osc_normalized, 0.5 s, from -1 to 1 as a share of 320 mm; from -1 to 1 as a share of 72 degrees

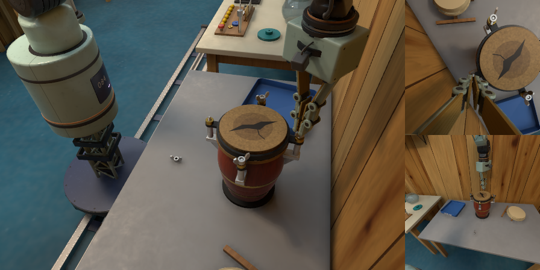R 816 -354 980, 0 0 -100, -68 73 0, 3. Base. Camera 678 -870 1470, -13 68 -72, 99 13 -7

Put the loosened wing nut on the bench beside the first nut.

[0.001, 0.001, -0.002, -0.002, 0.000, 0.022, 1.00, 0.000, 0.000, 0.000]
